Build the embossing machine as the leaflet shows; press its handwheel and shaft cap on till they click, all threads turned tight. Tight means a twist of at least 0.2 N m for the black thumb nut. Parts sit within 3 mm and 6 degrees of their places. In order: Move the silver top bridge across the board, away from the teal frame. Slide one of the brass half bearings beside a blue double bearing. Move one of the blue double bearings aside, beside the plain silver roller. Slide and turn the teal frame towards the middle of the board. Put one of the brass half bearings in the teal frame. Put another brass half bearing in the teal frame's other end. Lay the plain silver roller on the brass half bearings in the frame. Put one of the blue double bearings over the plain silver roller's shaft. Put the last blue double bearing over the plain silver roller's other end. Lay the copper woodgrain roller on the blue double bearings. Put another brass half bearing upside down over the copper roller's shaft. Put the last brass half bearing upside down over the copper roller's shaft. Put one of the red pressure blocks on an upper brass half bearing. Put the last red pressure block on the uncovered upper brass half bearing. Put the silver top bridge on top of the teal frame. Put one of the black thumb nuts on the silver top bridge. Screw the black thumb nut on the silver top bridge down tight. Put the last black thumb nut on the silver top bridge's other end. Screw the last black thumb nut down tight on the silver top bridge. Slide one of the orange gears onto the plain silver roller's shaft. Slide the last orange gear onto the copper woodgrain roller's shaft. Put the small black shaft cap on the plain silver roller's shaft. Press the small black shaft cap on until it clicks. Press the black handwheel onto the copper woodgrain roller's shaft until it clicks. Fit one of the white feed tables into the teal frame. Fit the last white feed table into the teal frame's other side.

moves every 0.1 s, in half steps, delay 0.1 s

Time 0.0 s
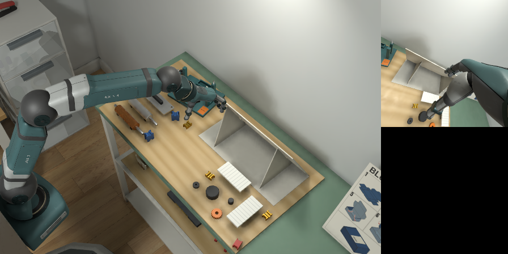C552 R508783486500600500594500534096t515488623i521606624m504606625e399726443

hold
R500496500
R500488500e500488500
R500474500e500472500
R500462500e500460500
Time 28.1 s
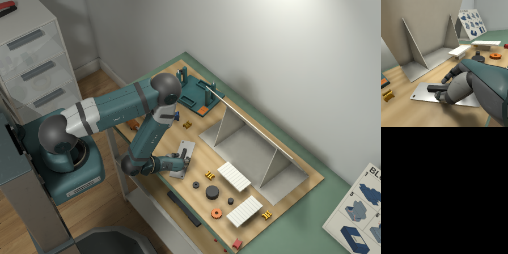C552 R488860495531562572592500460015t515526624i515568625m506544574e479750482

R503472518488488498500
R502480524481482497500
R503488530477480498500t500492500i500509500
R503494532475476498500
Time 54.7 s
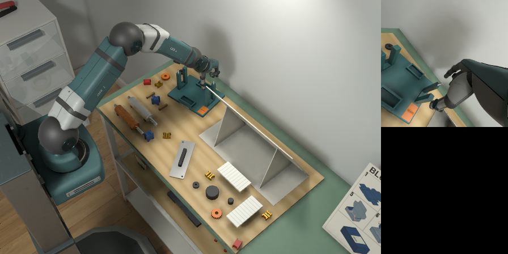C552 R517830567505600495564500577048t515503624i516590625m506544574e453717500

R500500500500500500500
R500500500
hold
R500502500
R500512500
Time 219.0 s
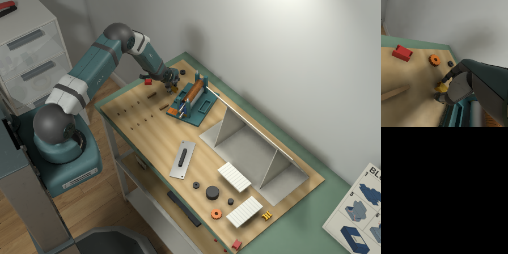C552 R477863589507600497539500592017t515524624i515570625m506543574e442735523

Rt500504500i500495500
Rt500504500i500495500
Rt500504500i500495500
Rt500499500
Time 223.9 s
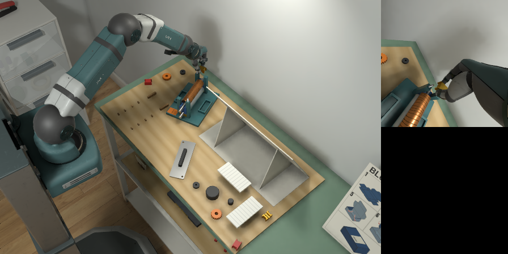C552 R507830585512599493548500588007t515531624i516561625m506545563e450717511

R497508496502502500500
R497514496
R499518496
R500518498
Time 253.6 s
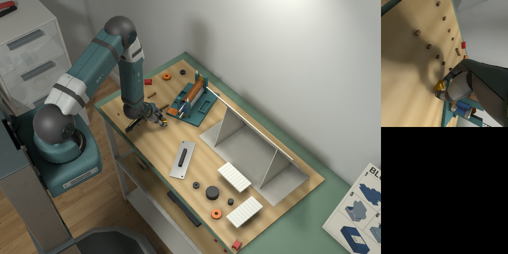C552 R467863542560580498481517597011t515529625i515565626m507544569e446725518

Rt501502499i501498499
Rt500501500i500499500
Rt500499500i500501500
Rt500497500i500503500
Rt500495500i500505500
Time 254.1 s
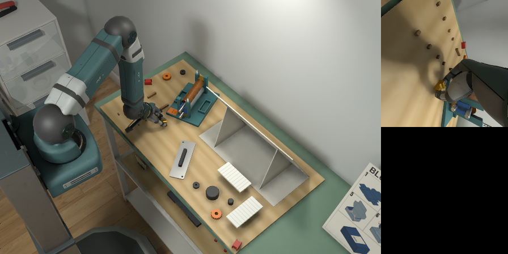C552 R467863542560580498481517597012t515528625i515566626m507544569e445725518

hold
Ri500505501
Ri500505501
R500500502t500499500i500506501m500500501
R500494502500502502500i500507501m500500502
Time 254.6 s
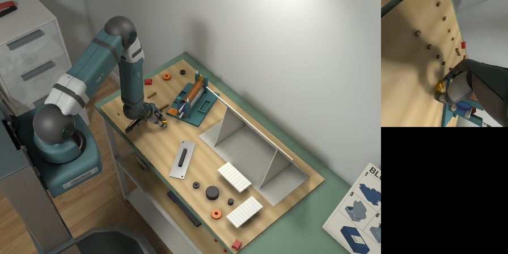C552 R467863542560580498481517597018t515523625i515568625m507544569e446725518

R500488502499504504500m500499503
R502484502499508508500t501500500i500501500m499499503
R502484500500514512500i500497499
R504488499501520518500m500500502
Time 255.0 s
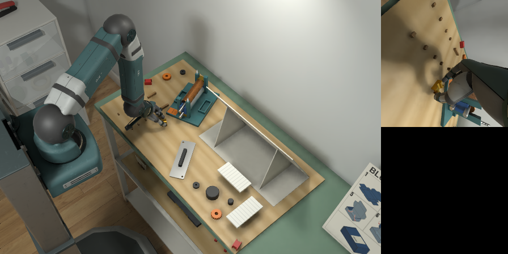C552 R467861542557582496483517597021t515523625i515574626m507543573e445722517

R506492499501526520500
R506496501502528522500
R506496501502528522500
R504496501503528520500
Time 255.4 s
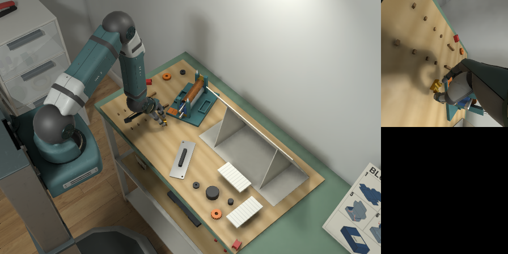C552 R468859542544589488498514599019t515523625i515571625m507543574e446718515

R504498499503530520500
R504498499505530519500
R506498499505530517500
R506498497507530517500
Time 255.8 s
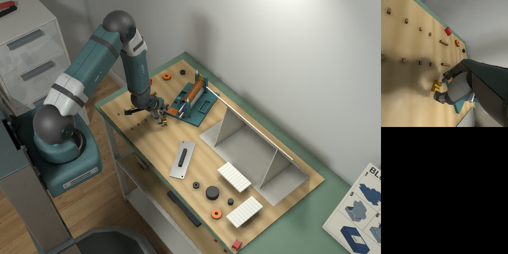C552 R468859542527595483517513598019t515523625i515571625m507543574e447717514

R506500497509532517500
R504500497509532515500
R504500497509530515500
R504500497511530514500
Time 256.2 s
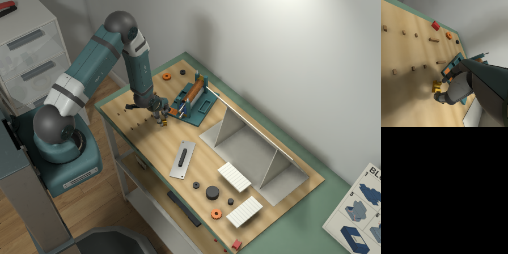C552 R468859541511598484538511592019t515523625i515571625m507543574e448716512

R505500495512530512500
R505500495512530512500
R503500495512530512500
R503500495512530512500
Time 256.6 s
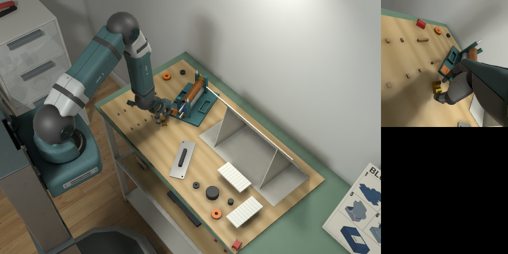C552 R469859541499600491556508582019t515523625i515571625m507543574e449717511

R503500493514530512500
R503500493516532512500
R503500493516530512500
R503500493518530509500
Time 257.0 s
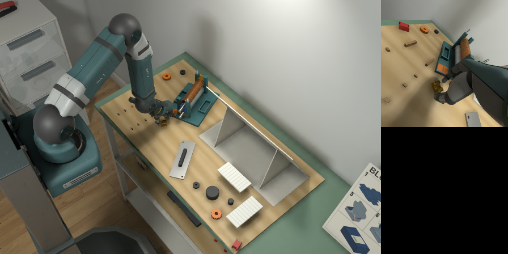C552 R469859540489599503573506568019t515523625i515571625m507543574e451717511

R503500493518528509500
R501500494520528509500
R501502494520528509500
R501502494522528509500
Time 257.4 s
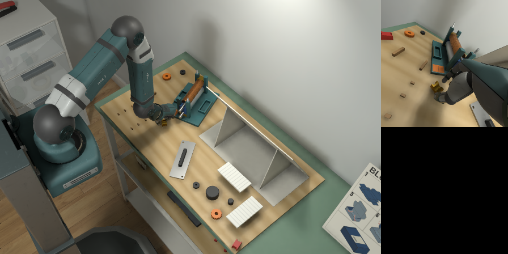C552 R469859540485597519585503552019t515523625i515571625m507543574e453719510

R501502492523526506500
R499502492523524506500
R499502492525524506500
R501502494525524506500
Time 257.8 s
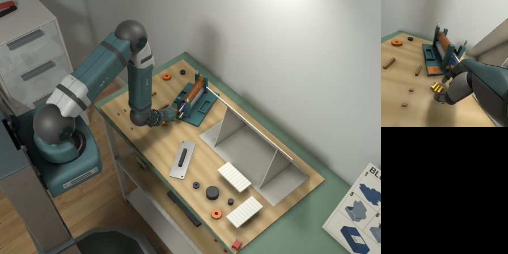C552 R469859539485592537594501535019t515523625i515571625m507543574e455724511

R501502494525522506500
R499502494521516505500
R499502496517512503500
R500502498511508502500
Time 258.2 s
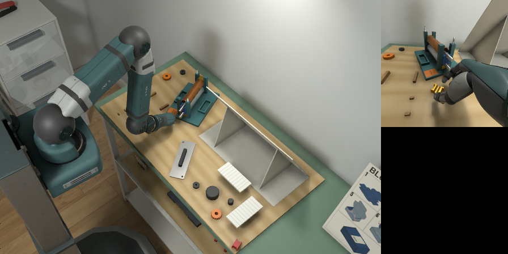C552 R469859539488583554598500521019t515523625i515571625m507543574e456730511

hold
hold
hold
hold
R500508500
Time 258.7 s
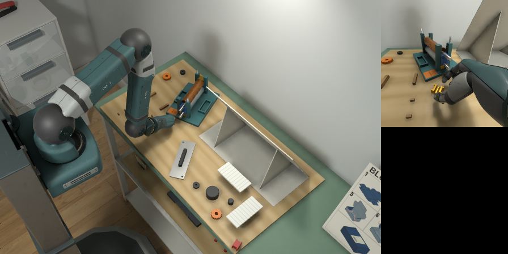C552 R469859538490580559599500517019t515523625i515571625m507543574e457732511

R500514500
R500518500
R500518502
hold
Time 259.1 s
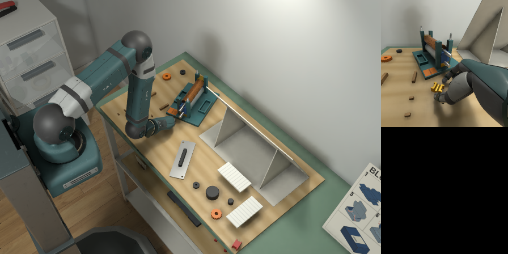C552 R469862539490580558599500517019t515523625i515571625m507543574e457734512

hold
R502500500
Rt500506500i500496500
hold
Rt500506500i500496500
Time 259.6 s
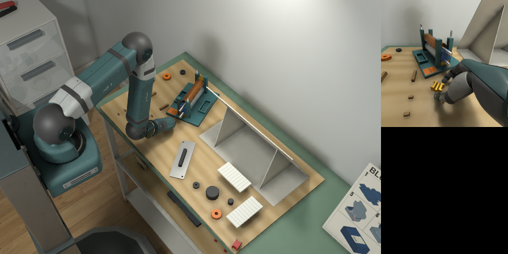C552 R469863539490580558599500517015t515526625i515569625m507543574e457736512

Rt500505500i500496500
Rt500505500i500496500
Rt500505499i500496500
Rt500501499i500495500
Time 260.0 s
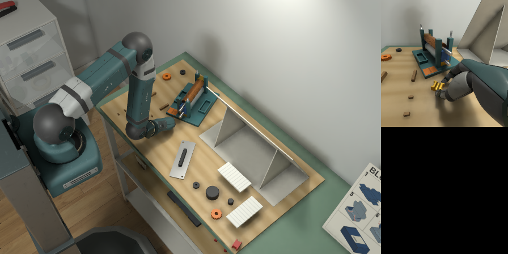C552 R469863539490580558599500517008t515531625i515565625m507543574e457736512

Rt500503499i500497499m500500499
Rm500500498
Ri500499499m500500497
hold
